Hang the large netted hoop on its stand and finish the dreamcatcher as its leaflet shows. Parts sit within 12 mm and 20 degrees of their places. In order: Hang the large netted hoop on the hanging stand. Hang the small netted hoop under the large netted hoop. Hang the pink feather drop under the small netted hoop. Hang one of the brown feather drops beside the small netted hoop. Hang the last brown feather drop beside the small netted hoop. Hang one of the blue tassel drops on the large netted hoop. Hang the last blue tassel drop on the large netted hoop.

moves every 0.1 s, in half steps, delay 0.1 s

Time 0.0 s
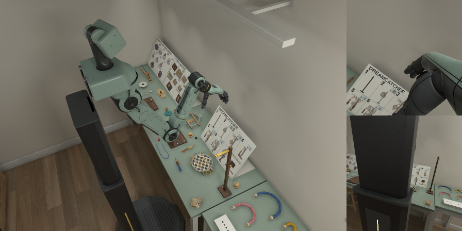C544 R542758542500600500590500544115t519487648i527625649m505626650r484626645e473769498

hold
Rt500498500i500503499m500501500
Rt500490496i500512494m500507496r500503498
Rt499481490i500521488m500515491r500512493
Rt502475483i500525480m500523483r500522485
Rt501480484m500522482r500523483
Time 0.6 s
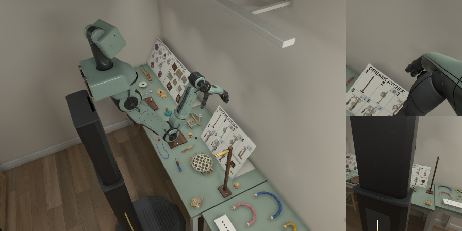C544 R542758542500600500590500544115t519472641i527639643m505637643r484634641e473769498

Rt501488489i500511488m500513488r500513488
Rt497495495i500505494m500507494r500507493
Rt499498497r500505495
Rt500500499i500498501m500500501r500502499
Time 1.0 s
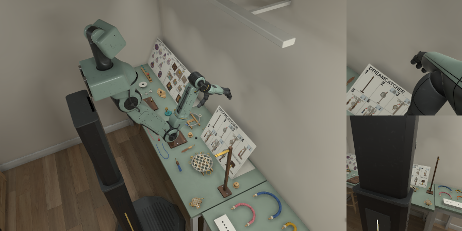C544 R542758542500600500590500544115t519456627i527655627m505655628r484653625e473769498

R498496504500498497500t501504502i500493505m500495504r500496505
R493490510503494493500t500506504i500494506m500494506r500495505
R484480526503486488500i500496504m500495504r500496504
R474468546506476481500t500502502i500501500m500499500r500498501
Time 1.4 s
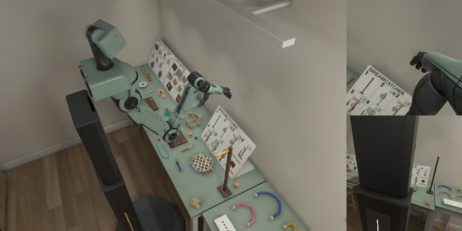C544 R541756543504600501588496547115t520460629i527649632m505651632r484651628e472770498

R466456562508470477500t500504503i500497502m500498501
R461450570509468479500t500501501i500499501m500499501
R462452567507468483500t500502501i500498501m500499500
R469458557504472485500t500500501i500501499m501500500
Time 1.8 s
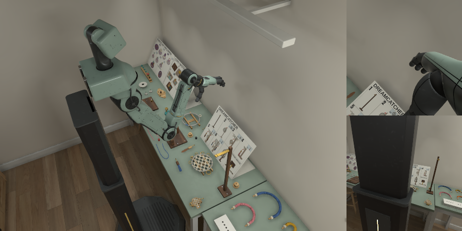C544 R534746558519598509573480565115t520463631i527648633m505649634r484649629e470769503

R479468542503478490500m500501500
R487478527502486496500m500500501
R493490515502492499500
R498496504
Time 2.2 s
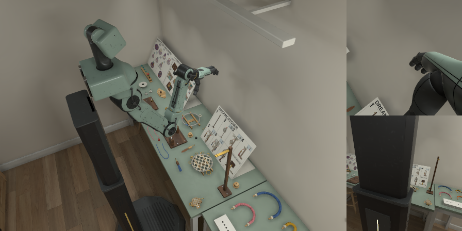C544 R530740566524596513561474575115t520464633i527649633m505649634r484649629e471768506

hold
hold
R500500500
B500500498
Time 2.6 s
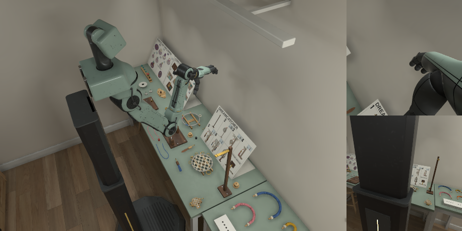C544 R530739566524596514561474575115t520464632i527649633m505649634r484649629e471768506

B500500494
B500500487
B500500480
B500500473
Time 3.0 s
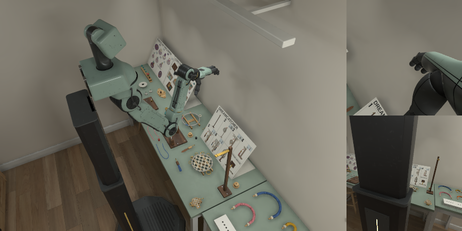C544 R533739562524596513564474573115t520464632i527649633m505649634r484649629e473768504

B500500467
R502500499 B500500462
R500500497 B500500457
R500500497 B500500452
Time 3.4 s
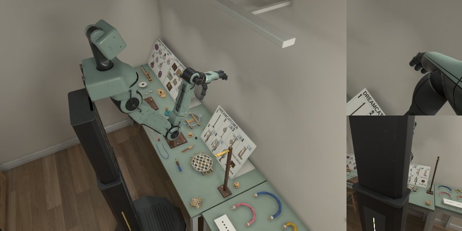C544 R544740548525596510572474565115t520464632i527649633m505649634r484649629e477768497

B500500448
B500500444
B500500440
B500500437
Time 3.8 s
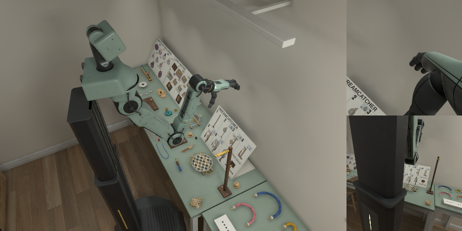C544 R556740524527596506582474552115t520464632i527649633m505649634r484649629e482768486

B500500435
B500500434
B500500432
B500500432
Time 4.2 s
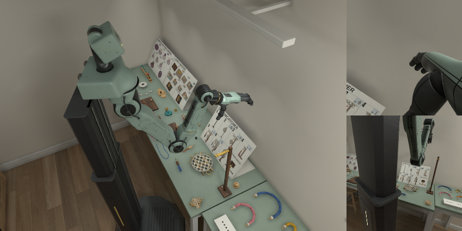C544 R565740494527596500590474534115t520464632i527649633m505649634r484649629e485768472

B500500432
B500500433
B500500435
B500500437
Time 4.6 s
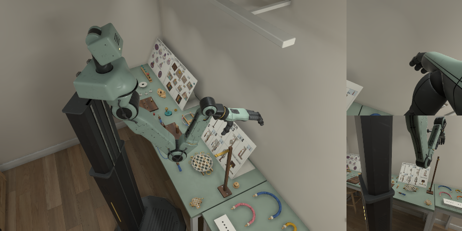C544 R569740463527596495595474515115t520464632i527649633m505649634r484649629e485768457

B500500439
B500500442
B500500446
B500500451
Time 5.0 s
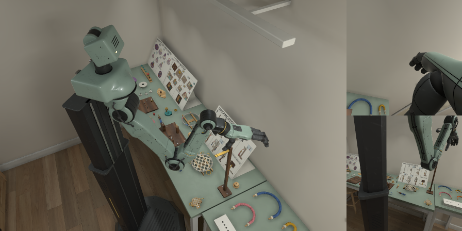C544 R566740435525596490597474497115t520464632i527649633m505649634r484649629e483768445

B500500456
B500500461
B500500467
B500500473
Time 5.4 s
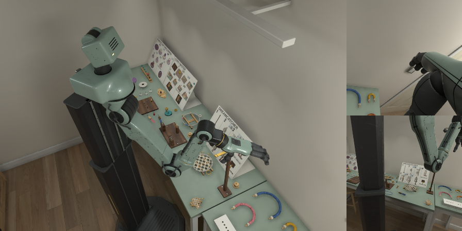C544 R562740419524596487596474487115t520464632i527649633m505649634r484649629e480768438

R501500502 B500500479
B500500485
R501500502 B500500491
B499500497
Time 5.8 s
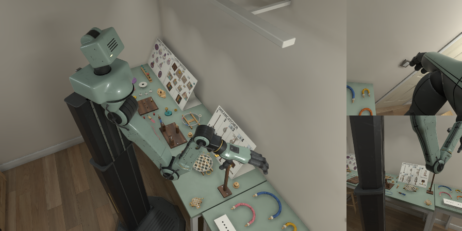C544 R559740410523596486595474481115t520464632i527649633m505649634r484649629e478768434

B493500500
B484500501
B475500501
R492494506 B467500500
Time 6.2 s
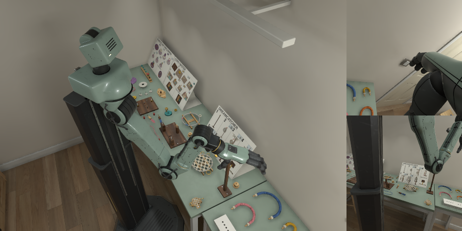C544 R555740413523596486595475481115t520464632i527649633m505649634r484649629e473768437

B459500500
B453500500
B448500501
B444500500
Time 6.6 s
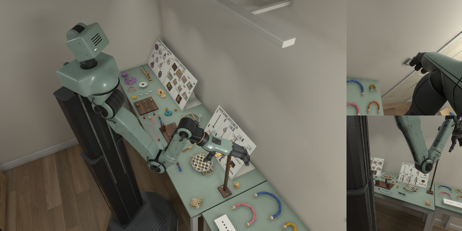C544 R538740425523596486595474481115t520464632i527649633m505649634r484649629e457768449

B441500500
B440500500
B440500501
B442500500
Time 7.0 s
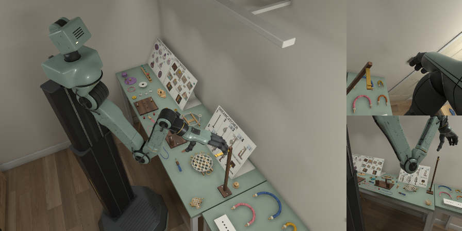C544 R516739441523596486595474481115t520464632i527649633m505649634r484649629e436768465

B445500500
B450500500
B456500500
B463500500
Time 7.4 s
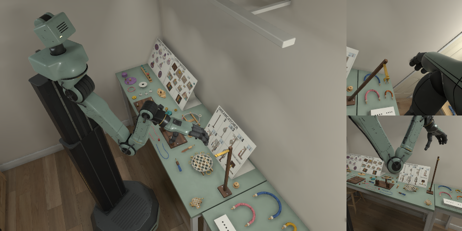C544 R498739454523596486595474481115t520464632i527649633m505649634r484649629e418768478

B471500500
B480500500
B489500500
B496500504
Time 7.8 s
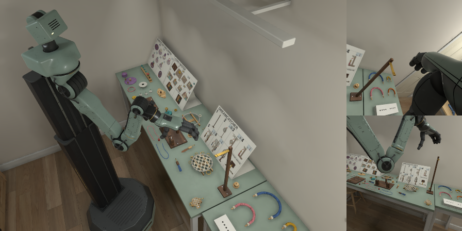C544 R490739460524596485595474481115t520464632i527649633m505649634r484649629e410768483

B500500515
B501500528
R501500504 B500500536
B500500534
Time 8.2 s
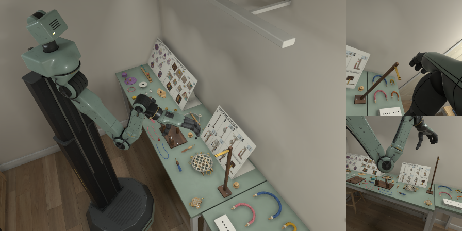C544 R494740470524596488596474488115t520464632i527649633m505649634r484649629e412768488

B500500522
hold
R500500493
hold
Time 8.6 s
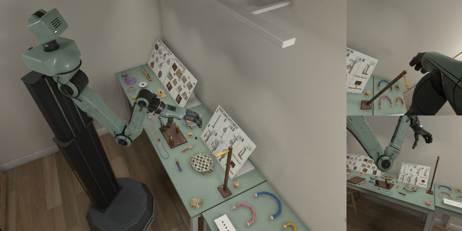C544 R495739477525596488596474492115t520464632i527649633m505649634r484649629e413768491

hold
hold
hold
R500504500
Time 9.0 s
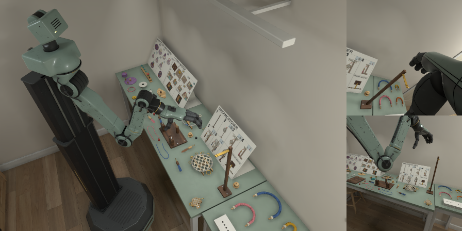C544 R495739477525596488596474492115t520464632i527649633m505649634r484649629e413768491

R500510497e500510500
R499518498e502520499
R500526500e503528500
R501534502e502534499
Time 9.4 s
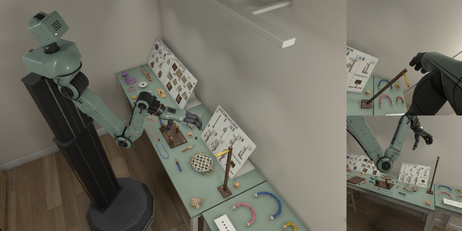C544 R495743476525596488596474492115t520464632i527649633m505649634r484649629e413772491

R501540502e500540500
R500548500e494544502
R499552498e490546503
R499544498e496542501
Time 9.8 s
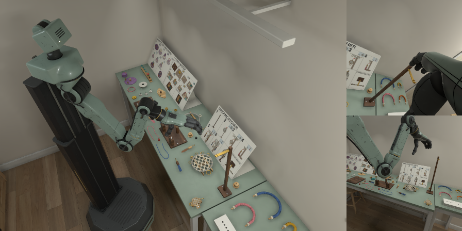C544 R495754476525596488596474492115t520464632i527649633m505649634r484649629e411781491

R500538500e502540499
R500542500e500542500
R500544500e498542501
R500538500e500540500
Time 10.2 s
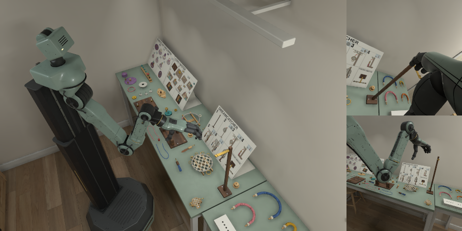C544 R495763476525596488596474492115t520464632i527649633m505649634r484649629e411790491

R498538501e500540500
R498540501e500540500
R500538500e502540499
R500540500e500540500
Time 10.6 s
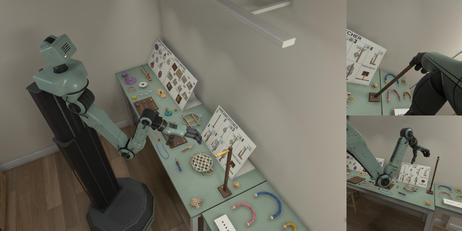C544 R495772476525596488596474492115t520464632i527649633m505649634r484649629e411799491

R500540500e500540500
R500538500e502540499
R500540500e500540500
R500540500e500540500
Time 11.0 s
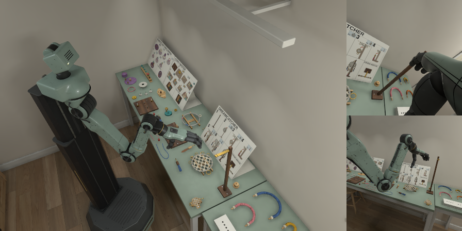C544 R495781476525596488596474492115t520464632i527649633m505649634r484649629e411808491

R500538500e502540499
R500540500e500540500
R500540500e500540500
R500540500e500540500
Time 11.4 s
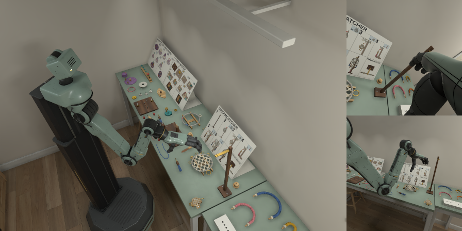C544 R495790476525596488596474492115t520464632i527649633m505649634r484649629e411817491

R500540500e500540500
R500540500e500540500
R500540500e500540500
R500538500e502538499
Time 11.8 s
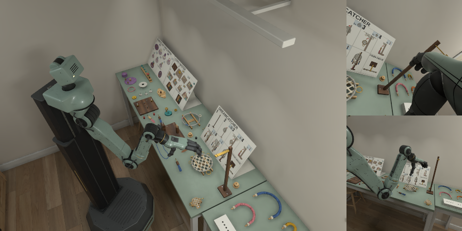C544 R495798476525596488596474492115t520464632i527649633m505649634r484649629e411826491

R500538500e502540499
R500540500e500540500
R500540500e500540500
R500540500e500540500
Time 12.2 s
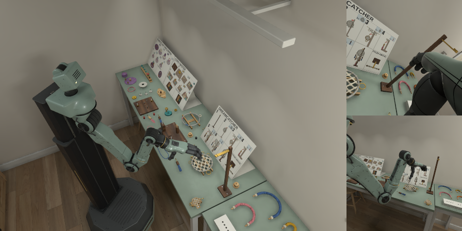C544 R495807476525596488596474492115t520464632i527649633m505649634r484649629e411835491

R500538500e502540499
R500532500e506536498
R500524500e510530497
R500516500e508520497
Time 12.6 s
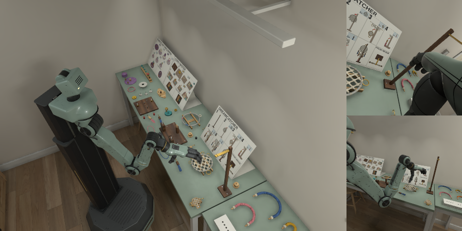C544 R495814476525596488596474492115t520464632i527649633m505649634r484649629e413842491

hold
hold
hold
hold
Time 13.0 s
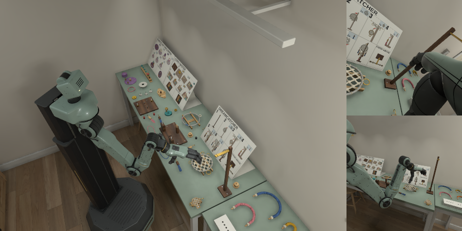C544 R495815476525596488596474492115t520464632i527649633m505649634r484649629e413843491

hold
R510508507501496502500
R523514518504490502500
R543526536508484501500
R561540550512478503500
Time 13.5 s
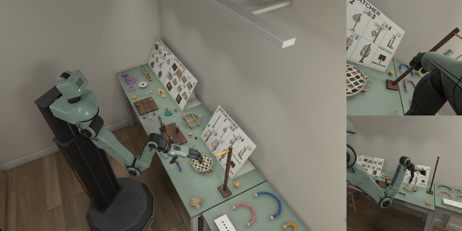C544 R499817479524597492597475496115t520464632i527649633m505649634r484649629e414843491

R569548561514474509500
R571550567514472512500
R569546569512468516500
R565540566507462520500
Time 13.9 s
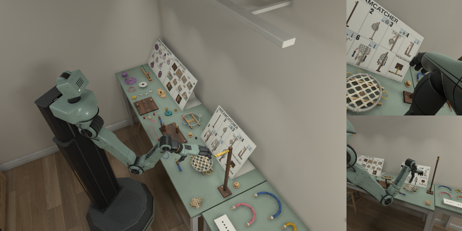C544 R514828493515599505598484514115t520464632i527649633m505649634r484649629e421839493

R556542561504462519500
R543552553503464518500
R526550536501474512500
R509540516501488504500
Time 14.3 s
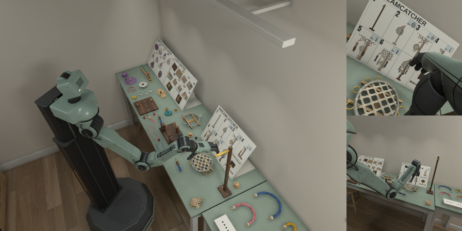C544 R524838506498600509592498540115t520464632i527649633m505649634r484649629e430832494

R501524504
R500510500
R500502500
hold
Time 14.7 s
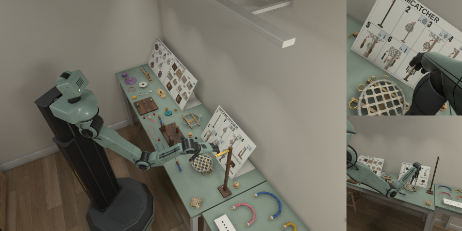C544 R525843507496599510590499543115t520464632i527649633m505649634r484649629e429833494

hold
R498520504
R495548511500498500500
R494566516
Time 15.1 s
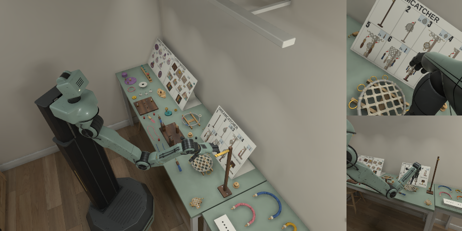C544 R524846508497599510590499543115t520464632i527649633m505649634r484649629e427834495

R494568516
R493566515500498500500
R495562514
R495554511
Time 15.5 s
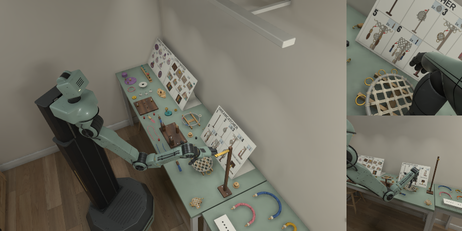C544 R523861511496599510590499544115t520464632i527649633m505649634r484649629e421839497

R497538507
R498530501
R500524500
R500516500
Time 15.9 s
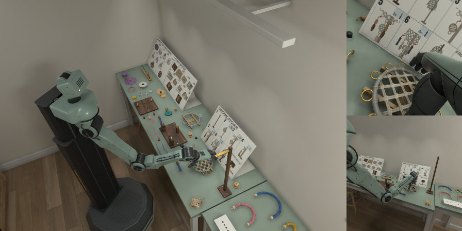C544 R523869512496599510590499544115t520464632i527649633m505649634r484649629e419841498

hold
hold
Rt500500501i500499501m500499501
Rt500504504i500496504m500496504r500496504
Rt500508505i500492506m500492506r500493506
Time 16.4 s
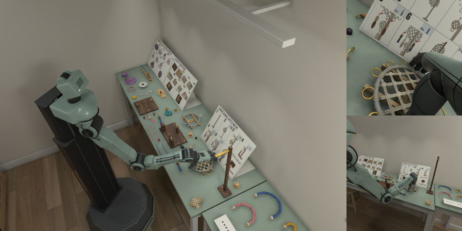C544 R523871512496599510590499544115t520464633i527648633m505648635r484649629e419841498

R498498501t500510507i500490508m500490508r500490508
Rt500502503i500489508m500489508r500489508
R500500500t500493496i500496503m500489507r500489507
Rt500497497i500498500m500500499r500496503
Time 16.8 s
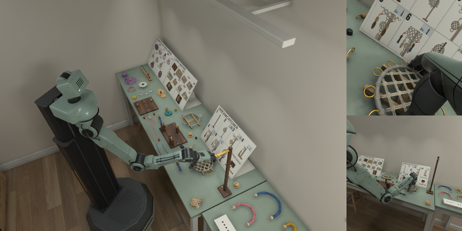C544 R523870513496599510590499544115t520469638i527639642m505638644r484637639e419841498

Rt500505501i500499499m500503496
Rt500510505i500494502m500499499
Rt500510505r500498501
Rt500508504i500492504m500495503r500497502
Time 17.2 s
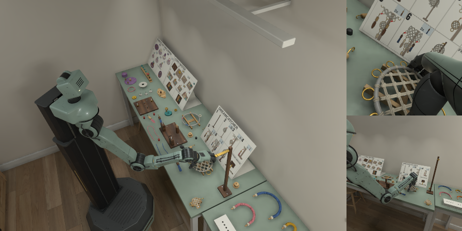C544 R523870513496599510590499544115t520472639i527637641m505636643r484634641e419841498

Rt500507503i500490505m500495503r500495503
Rt500507502i500489505m500494502
Rt499507502r500497501
R500496500i499489504r500496501
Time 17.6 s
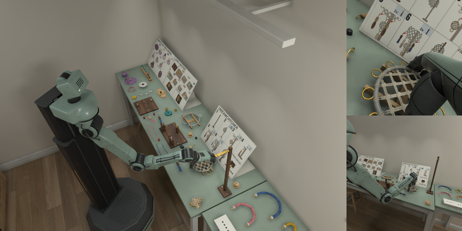C544 R523870512496599510590499544115t521475640i528637643m505634645r484631643e419841498

R500488500
R500474500
R500460500
R503442493499496491500t496505501r501497501
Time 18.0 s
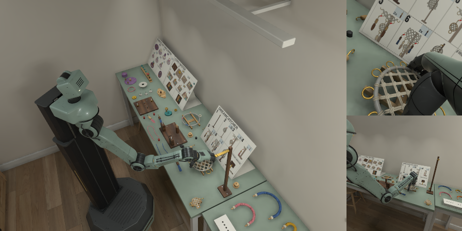C544 R522868512496599510590499544115t521475641i527637642m505634645r483631643e419840498

R506428484497492475500
R502430472495488459500
R497442458491486450500
R493450449487484445500
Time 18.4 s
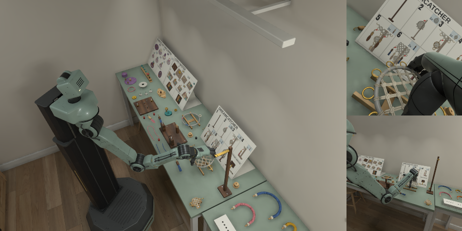C544 R524852508519598507584481551115t521475641i527637642m505635645r484631643e414843495

R489452444483484443500
R484450440481486442500
R481446432477486445500
R480444428475482452500t496504500
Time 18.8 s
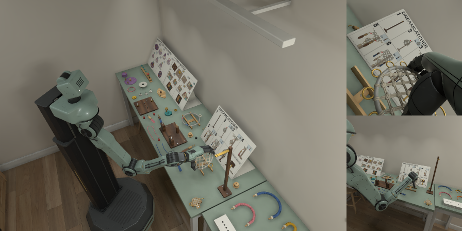C544 R523841497553585500566458562115t520475641i527637642m505635645r484631643e404848493

R482446424474480457500
R487448423474476460500
R490448421473470465500
R490446418469466468500
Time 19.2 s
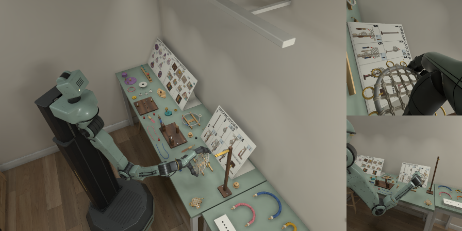C544 R520827479581558498535454582115t520476640i527637642m505635645r484631643e401848484

R490444414469462468500
R489442409469458468500
R487438406469458468500
R484432406471460467500t496502501m501494502r501495502
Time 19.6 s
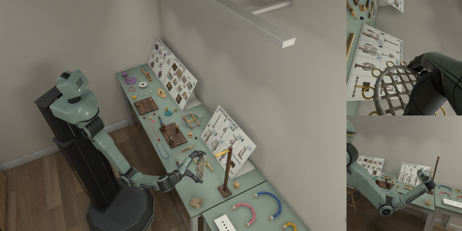C544 R518813461592537513498471596115t520476640i527637642m505635645r484632643e410837466

R482428407473460465500
R490430418477464468500
R505432435481468470500i499487505r501494502
R520444459485474476500
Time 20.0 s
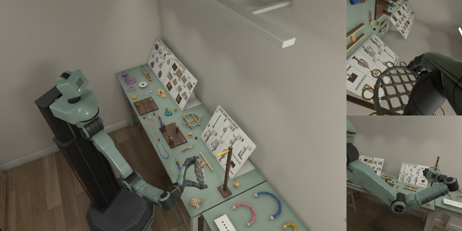C544 R515797443592517535466494594115t519474640i528636643m506634645r484631644e420819447

R532466487492486486500
R531486505496496495500t498504501i499489504r500496501
hold
hold
